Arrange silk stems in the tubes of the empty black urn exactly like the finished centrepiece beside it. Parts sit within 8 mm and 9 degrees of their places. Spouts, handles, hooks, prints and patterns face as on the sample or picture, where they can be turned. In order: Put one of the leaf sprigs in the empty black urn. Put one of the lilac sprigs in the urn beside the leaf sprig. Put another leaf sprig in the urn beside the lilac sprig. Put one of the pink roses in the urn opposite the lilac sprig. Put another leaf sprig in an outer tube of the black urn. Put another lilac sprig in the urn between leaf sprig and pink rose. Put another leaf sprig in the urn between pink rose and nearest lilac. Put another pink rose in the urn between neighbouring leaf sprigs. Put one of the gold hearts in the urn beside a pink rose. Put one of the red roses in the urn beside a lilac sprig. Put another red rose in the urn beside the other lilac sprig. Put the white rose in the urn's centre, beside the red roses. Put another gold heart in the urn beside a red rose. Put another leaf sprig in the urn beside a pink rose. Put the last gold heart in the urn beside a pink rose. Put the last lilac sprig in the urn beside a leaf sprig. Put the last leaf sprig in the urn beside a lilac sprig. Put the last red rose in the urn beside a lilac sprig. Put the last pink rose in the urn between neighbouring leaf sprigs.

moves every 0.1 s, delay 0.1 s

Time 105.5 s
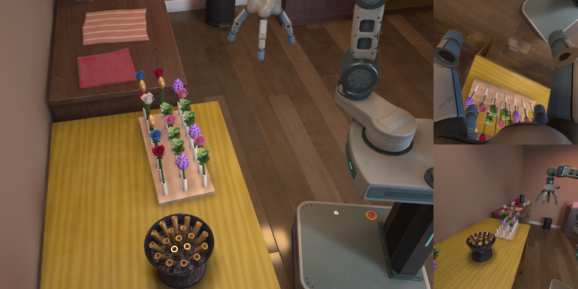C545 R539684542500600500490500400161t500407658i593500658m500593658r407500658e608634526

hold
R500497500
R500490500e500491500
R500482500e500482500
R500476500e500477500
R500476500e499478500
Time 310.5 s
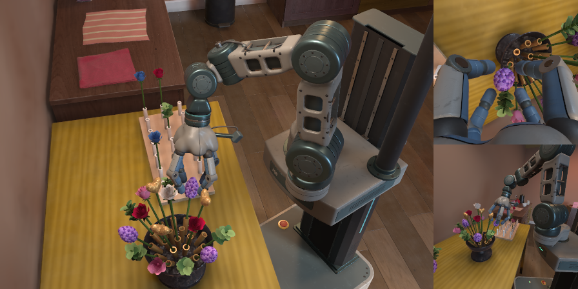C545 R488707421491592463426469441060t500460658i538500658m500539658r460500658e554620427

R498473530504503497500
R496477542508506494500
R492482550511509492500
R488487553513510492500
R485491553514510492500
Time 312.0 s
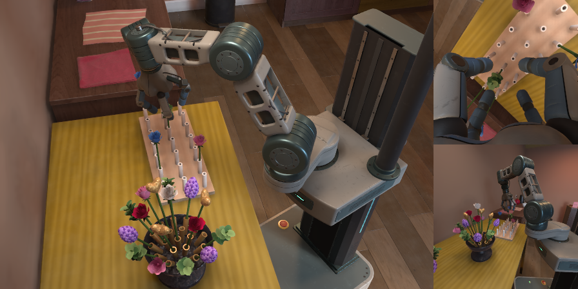C545 R466708494519596522404523486062t500460658i540500658m500541658r459500658e509632444

R488525531508505498500
R494520521504502499500
R498511510
hold
hold
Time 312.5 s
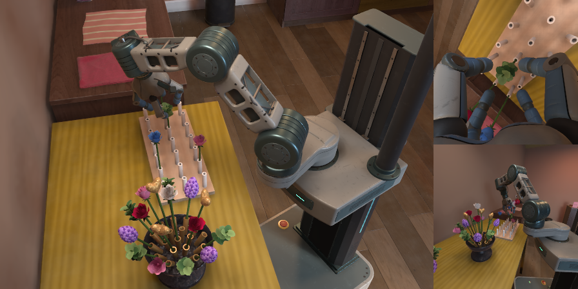C545 R463717504523593527404526493062t500460658i540500658m500541658r459500658e501637450

hold
R502508503t500503500i497500500m500497500r503500500
R505517506t500505500i495500500m500494500r505500500
R506519506t500505500i495500500r505500500
R504514504t500505500i495500500m500494500r505500500
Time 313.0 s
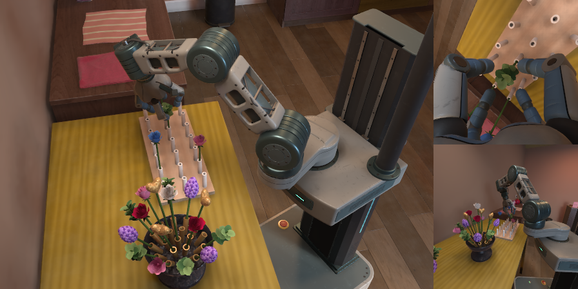C545 R464722506523593528404526493053t500464658i536500658m500536658r463500657e502638450

R502508502t500505500i495500500m500494500r505500500
R501504501t500505500i495500500m500494500r505500500
R500502501t500505500i495500500m500494500r505500500
Rt500505500i495500500m500494500r505500500
R500500500t500505500i495500500m500494500r505500500
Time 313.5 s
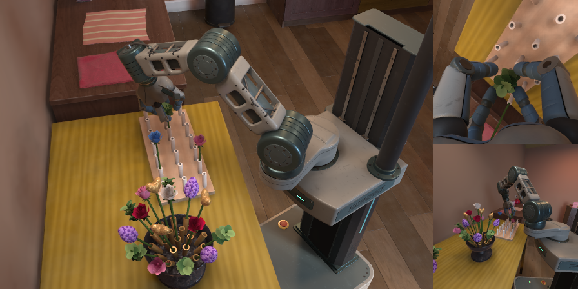C545 R465724506523593528404526493037t500472658i529500658m500528658r470500657e502639451

Rt500501500i495500500m500499500r505500500
Ri500500499r505500500
Rt500504499i496500499m500494498r503500499
Rt500508497i490500496m500488495r508500496
Rt500511496i484500494m500483493r512500494
Rt500508497i487500495m500487495r510500496
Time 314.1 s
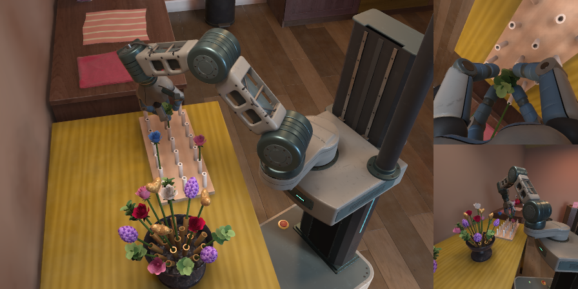C545 R465724506523593528404526493034t500474658i528500658m500526658r475500657e502639451

R500499500t500508497
R500492500
R500483500
R500473501
R500466500
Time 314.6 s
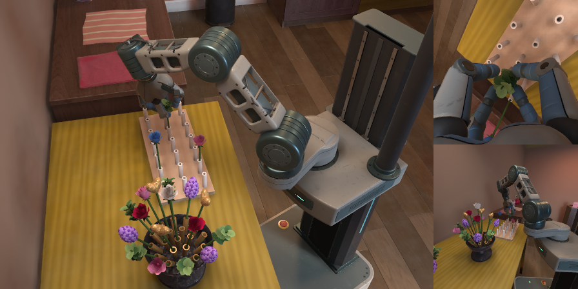C545 R465718506523593528404525493033t500474658i528500658m500526658r475500657e503636451

R501466498i487500495m501486495r510500496
R502469494t500509496i485500494m501485494r511500495
R506474482500500501500t500510496i483500493m501483493r513500494
R511478469499499502500t500511495m501483492r514500494
R518480458497499503500t500509497i485500494m501485494r511500496
